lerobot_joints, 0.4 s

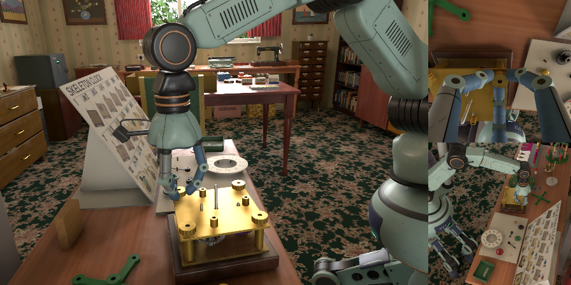R joints -40 30 76 -8 66 131, 433 364 94, 0 0 -100, 3 -100 0, 20, tips 0 -18 147, 15 9 147, -17 9 147. Torso joints 143. Base. Camera 200 816 360, 32 -89 -33, -94 -33 -2
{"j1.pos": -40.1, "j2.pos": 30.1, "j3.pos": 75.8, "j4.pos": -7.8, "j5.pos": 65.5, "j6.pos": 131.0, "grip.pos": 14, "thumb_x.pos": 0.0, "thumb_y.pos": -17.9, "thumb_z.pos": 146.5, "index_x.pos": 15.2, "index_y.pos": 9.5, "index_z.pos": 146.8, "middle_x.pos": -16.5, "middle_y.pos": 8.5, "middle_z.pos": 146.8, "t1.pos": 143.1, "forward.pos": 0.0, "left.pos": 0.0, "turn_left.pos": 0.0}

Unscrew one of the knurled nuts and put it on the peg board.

{"j1.pos": -40.0, "j2.pos": 30.0, "j3.pos": 75.8, "j4.pos": -7.6, "j5.pos": 65.3, "j6.pos": 78.2, "grip.pos": 3, "thumb_x.pos": 0.0, "thumb_y.pos": -7.2, "thumb_z.pos": 141.8, "index_x.pos": 1.5, "index_y.pos": 0.6, "index_z.pos": 139.1, "middle_x.pos": -0.6, "middle_y.pos": 1.0, "middle_z.pos": 138.8, "t1.pos": 143.1, "forward.pos": 0.0, "left.pos": 0.0, "turn_left.pos": 0.0}
